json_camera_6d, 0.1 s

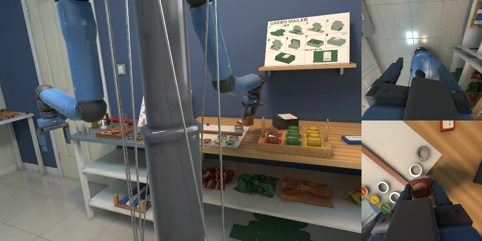R 382 -28 1423, -8 83 55, 91 -16 38, 55. L -536 104 1078, 7 96 26, 61 -25 75, 94. Base. Camera 1284, -7 -96 -26
{"right": {"position": [0.382, -0.028, 1.423], "rotation": [-0.403, -0.531, 0.746, 0.912, -0.160, 0.379], "gripper": 0.055}, "left": {"position": [-0.536, 0.104, 1.078], "rotation": [-0.787, -0.103, 0.608, 0.612, -0.248, 0.751], "gripper": 0.094}, "base": [0.000, 0.000, 0.000]}

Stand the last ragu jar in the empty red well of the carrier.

{"right": {"position": [0.414, -0.020, 1.382], "rotation": [-0.581, -0.488, 0.651, 0.801, -0.205, 0.562], "gripper": 0.050}, "left": {"position": [-0.536, 0.104, 1.077], "rotation": [-0.787, -0.103, 0.608, 0.612, -0.248, 0.751], "gripper": 0.094}, "base": [0.000, 0.000, 0.000]}
